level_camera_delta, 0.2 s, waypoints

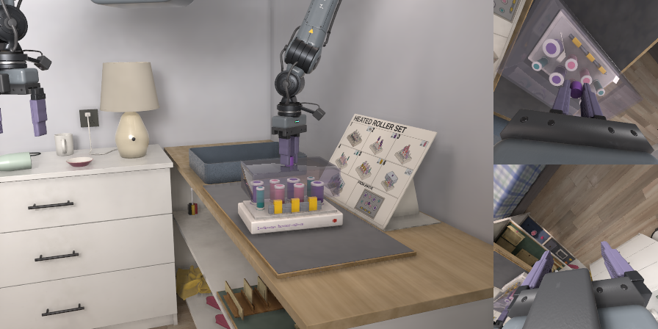R -475 151 958, 0 100 0, -98 0 21, 94. L 114 293 1262, 0 100 0, -69 0 -73, 23. Base. Camera 484, 0 24 97, 100 1 0

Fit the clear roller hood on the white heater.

R500500500 L500524500500500500477
